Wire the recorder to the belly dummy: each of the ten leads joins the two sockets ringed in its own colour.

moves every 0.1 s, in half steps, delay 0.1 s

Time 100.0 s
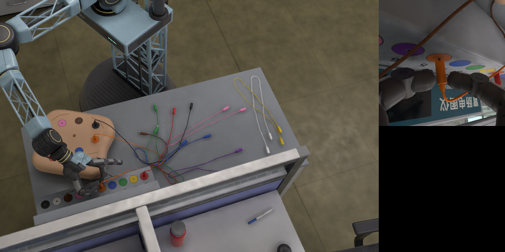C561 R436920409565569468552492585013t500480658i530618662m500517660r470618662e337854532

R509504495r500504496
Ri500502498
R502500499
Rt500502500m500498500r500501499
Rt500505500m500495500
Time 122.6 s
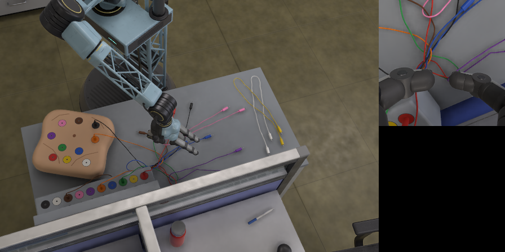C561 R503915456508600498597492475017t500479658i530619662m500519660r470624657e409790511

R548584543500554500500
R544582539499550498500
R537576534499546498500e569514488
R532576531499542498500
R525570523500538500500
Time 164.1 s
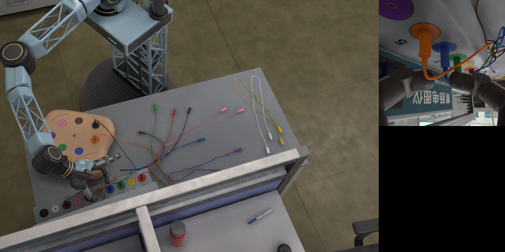C561 R442912405567574491517497599016t500479658i530625657m500519660r470622660e352859517

R491438474487500522500
R493458482492500515500
R495482491
hold
hold
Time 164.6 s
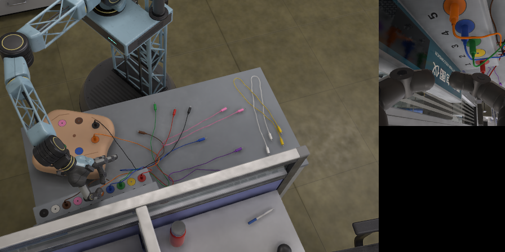C561 R440901400556582485516506598016t500479658i530625657m500519660r470622660e354848516

R500498500
hold
hold
R505500515501504504500
R513500534502508509500
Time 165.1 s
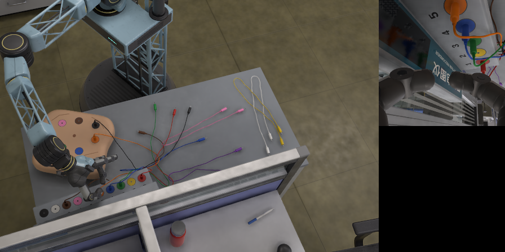C561 R441901401555582485517506598016t500479658i530625657m500519660r470622660e354847516

R528498563507516515500e478450524
R539500588511522519500e483428526
R549498609517530525500e497398524
R553500623522532531500e520378517
R556504629526534533500e541378507
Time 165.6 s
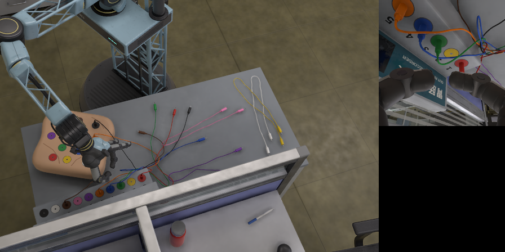C561 R450901423535592484537502593016t500479658i530625657m500519660r470622660e352826522

R556510629529534530500e556392497
R557518628529536528500e562414489
R556526626528536523500e561436485
R556538623527536519500e557454483
R554544620525536513500e549466484
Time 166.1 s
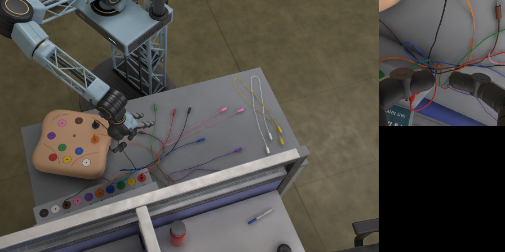C561 R463907456510599499565494576016t500479658i530625657m500519660r470622660e365805521

R552552619518536508500e539474487
R554556617511536504500e532480491
R551562617506538500500e530482492
R550566613504536499500e535484488
R547566607502536499500e541486483
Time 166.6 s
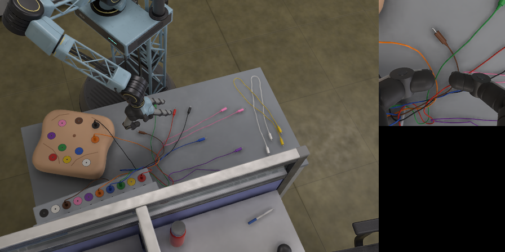C561 R475922486507600504586492550016t500479658i530625657m500519660r470622660e375798519

R546564603502534499500e548490479
R541558594502530499500e550494478
R535554581502526499500e550500475
R529552570502526499500e549506474
R527556562502526499500e549514471
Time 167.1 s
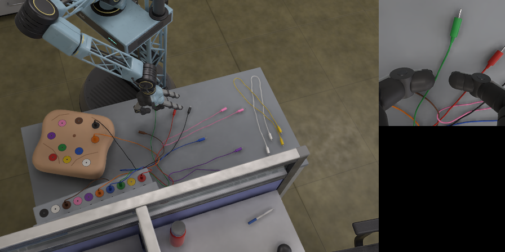C561 R485937509508600502596492525016t500479658i530625657m500519660r470622660e389797513

R518550540500520500500e535522473
R507540518500512500500e521524479
R500524503499506498500
hold
hold
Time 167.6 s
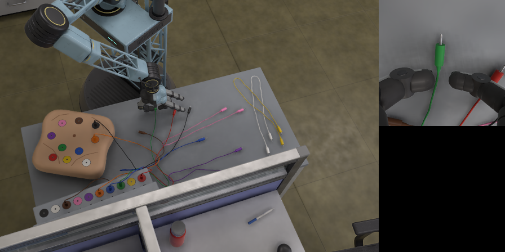C561 R487946514509600501599491514016t500479658i530625657m500519660r470622660e395801509

hold
R497504505500502500500
R496510511500504500500
R496518517500506500500
R496524514
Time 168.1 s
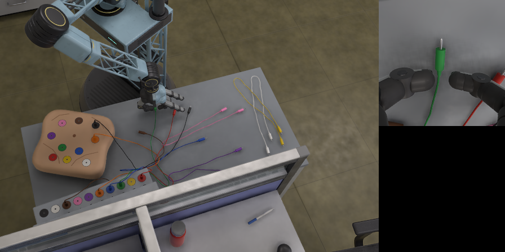C561 R487948516509600501599491512016t500479658i530625657m500519660r470622660e395801508

R497522508
R498518501
hold
R501504502
Rt500502501m500496500r500503497
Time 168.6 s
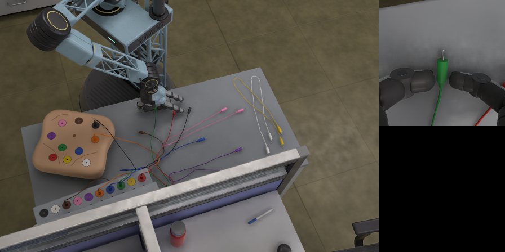C561 R486951517508600501599492512015t500480657i530625657m500519660r470622660e396804507

Rt500503501m500495500
R500504500t500503501m500495500
Rt500503501m500495500
Rt500498501m500499499
Rt500501500i500498501m500495497r500503498
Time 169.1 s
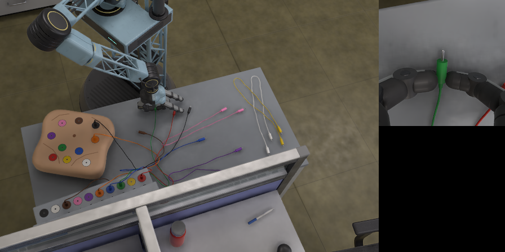C561 R486951517508600501599492512008t500483657i530625657m500514661r470621660e396804507

Rt500503498i500495505m500490494r500499501
Rt500506498i500493506m500487493r500494504
Ri500492506r500492506
Rt500507498i500492506m500488494r500492506
Rt500506498i500492506m500490495r500492505
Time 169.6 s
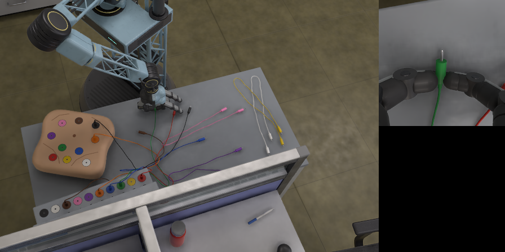C561 R486951517508600501599492512005t500483656i530615665m500512659r470614665e396804506

Rt500503500i500492505m500494498r500492505
Rt500501500i500493504m500496498
R500494500i500498501m500496498r500499500
R500478500i500503498r500504498
R496456495i500505497r500506496e481470521
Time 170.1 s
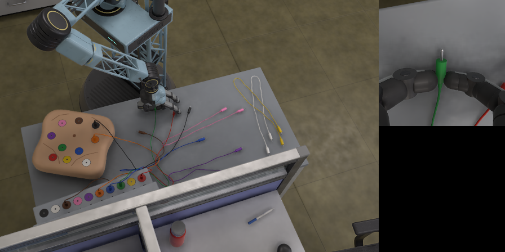C561 R487950517509600501599491512006t500483657i530609669m500512660r470608669e396802507

R488436486500498500500i500505497r500506497e469456535
R473430468500494500500i500504497r500503498e451454545
R458438449500488500500e440466547
R443444431503484500500t500503499i500502499r500504497e426480546
R430444415503480500500e417492548
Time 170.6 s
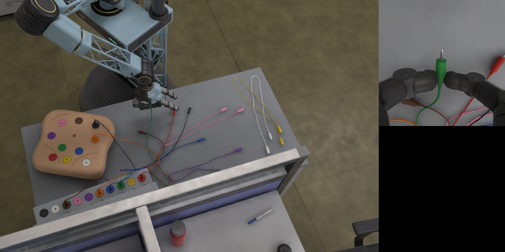C561 R479934507508600502598491519006t500483657i530614665m500512660r470611668e383793518

R423438405500478500500e416498549
R419438403500478500500e421506547
R421438402500478500500i500501499e432508540
R419438400498476501500e442512534
R416440403498476501500e448514532
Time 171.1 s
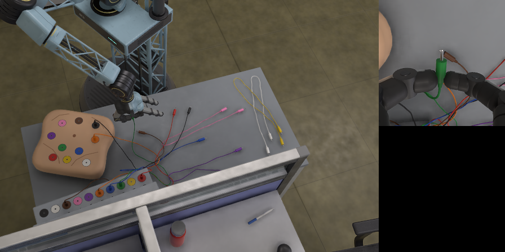C561 R459918483509600504592491538006t500483657i530616664m500512660r470618663e363794529

R411444405497476500500e450518530
R401452413490478495500e439520542
R391460422482478489500e422524559
R384474436476478484500e413524577
R383486450475480480500e407532588
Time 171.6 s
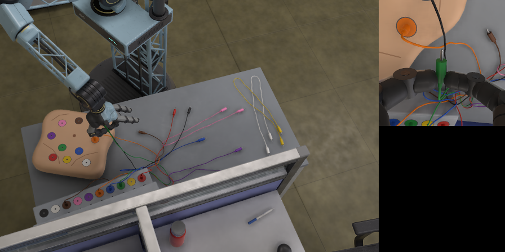C561 R434906461516599496581489557006t500483657i530616664m500512660r470618663e346800541

R386496463472480477500e400560592
R389502472472482474500e395582599
R390508479474484473500e399604600
R393510484475486471500e412612597
R396512484475486471500e431592591
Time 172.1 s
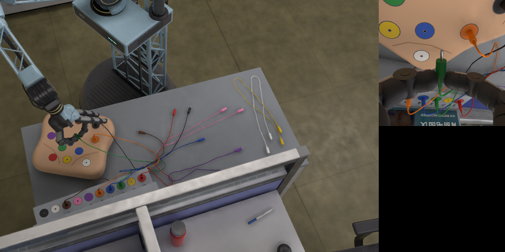C561 R406907454540589479568486572006t500483657i530616664m500512660r470618663e321822565

R403514486475486471500e452570576
R433528487477484470500e465572554
R467546489477482467500e472594535
R505558490481484472500
R529558494486488478500
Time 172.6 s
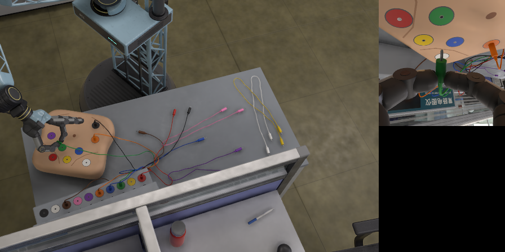C561 R392913450563572472554485583006t500483657i530616664m500512660r470618663e312838577

R531548499493494485500e493596501
R515538503
R501522504499500498500
hold
hold
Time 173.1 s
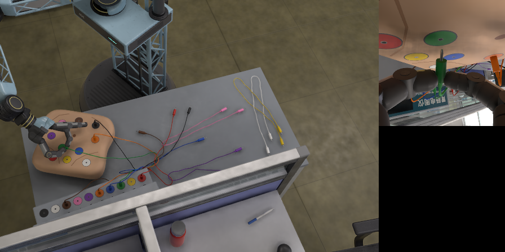C561 R397923450571565471549484586006t500483657i530616664m500512660r470618663e310858578

R500498500i500499501m500496499
hold
hold
hold
R496506501t500504498i500501499m500495498
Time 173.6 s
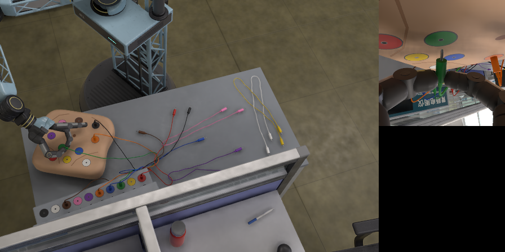C561 R397923450571565471549484586006t500483657i530616665m500513661r470618663e311857577

R493514504
R490516506
R492512507i500499500
R495506504
Rt500504498i500498501m500493497
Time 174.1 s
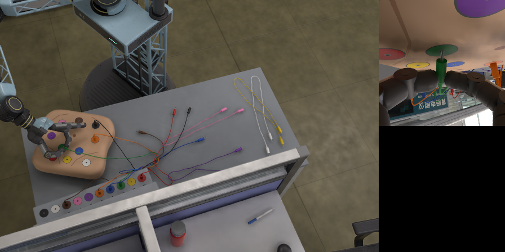C561 R395926451571565471549484586006t500484657i530615664m500513661r470618663e310859579

hold
Rt500505498i500498502m500492496r500499500
R498500501i500497502r500499501
R497500503498500501500i500496503r500499501
R494498505i500496503r500501499
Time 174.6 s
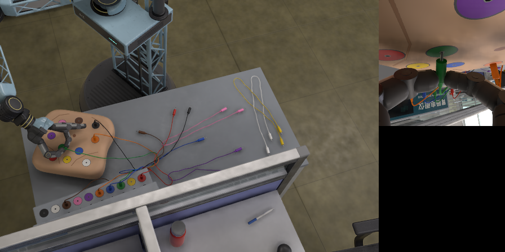C561 R395926451570565471549485586005t500484657i530612667m500512661r470615665e310859579

R489496509498500504500i500496502r500499500
R486494512498498507500i500496502e495484512
R485492516500498513500i500497502r500496503e498472507
R485494516503498516500t500506497i500497502m500491496r500492505e502454499
R485496513506498519500i500496503m500491495r500492505e503442495
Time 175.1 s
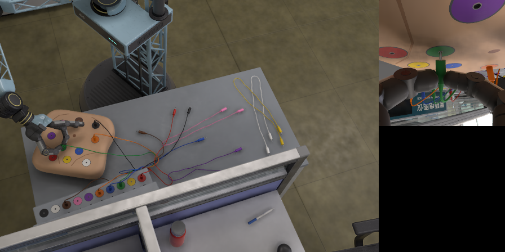C561 R392924454565570472549489586005t500483658i530607670m500512661r470612667e310853581

R488498510507498518500t500507495i500495503m500491495r500494504e506442489
Ri500494503m500490494r500493504e505464490
Rt500507496i500494503m500491496r500493504
Ri500494503
Ri500495502r500495502
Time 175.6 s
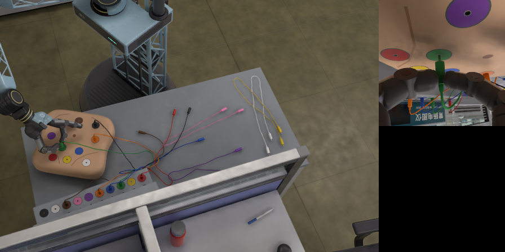C561 R390924455560576474550490586005t500484658i530599674m500512661r470601674e310845579

Ri500496502m500492496r500495502
Rt500506497m500493497r500495502
R498500501501500504500t500508496i500501500m500490495r500499500
R495502504502500506500t500510494m500486492
R495504504502500506500i500500499r500500501
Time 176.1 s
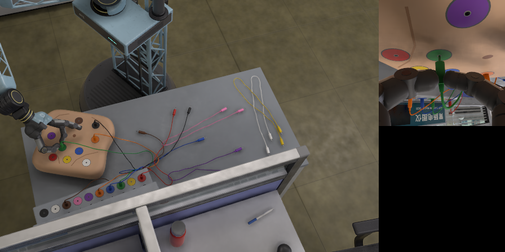C561 R390924455559577475550491586005t500484658i530596676m500512661r470596675e311844579

R497508503501500504500i500499500r500499501
R498510501t500505498m500493497r500499500
Rt500499500i500501500m500499500
Ri500500501m500501500r500501499
hold
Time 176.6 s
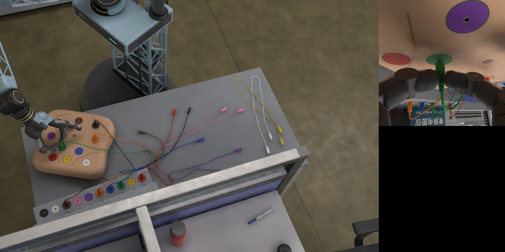C561 R389925456557578475550491586005t500483658i530596676m500512661r470595675e311842578

Rt500498500i500501500m500502500
Rm500502500
Rt500496500m500504500
Rt500498500
Ri500501499
hold
R506502498
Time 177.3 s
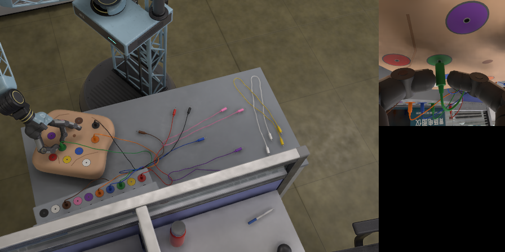C561 R389925456557579475550491586013t500480658i530596676m500517661r470596675e311842578

R512504492t500501500i500508495m500498498r500508496
R513506491t500505500i500529481m500494498r500529482
R509504495t500506500i500527482m500494499
Rt500502500m500499500
Rt500506497i500502498m500489494r500503498
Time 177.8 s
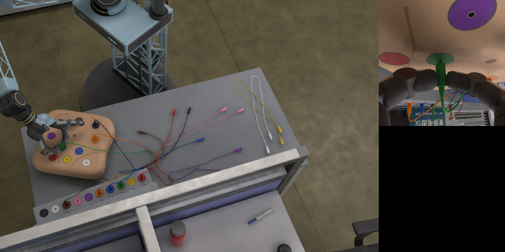C561 R391926455557579475550491586008t500483658i530621660m500514661r470621660e312842576

Rt500512492i500493506m500479486r500495504
Rt500517489m500472480r500493506
R501502502i500492506m500474481r500492506
R500506503t500518488i500492506m500473481r500492506
R500512503i500492506r500492506
